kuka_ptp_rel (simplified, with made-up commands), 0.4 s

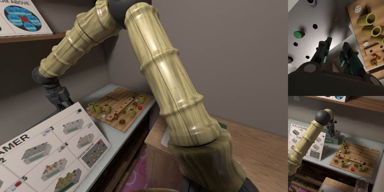R joints 137 6 37 94 -40 -57 67, 766 24 149, 7 -6 -100, -32 -95 3, 35. Torso joints 533. Base. Camera 121 -54 570, 66 -50 -56, -60 -80 0

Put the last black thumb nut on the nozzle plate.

PTP_REL {A1 2.03, A2 3.01, A3 -6.93, A4 1.49, A5 -2.52, A6 2.07, A7 5.26}
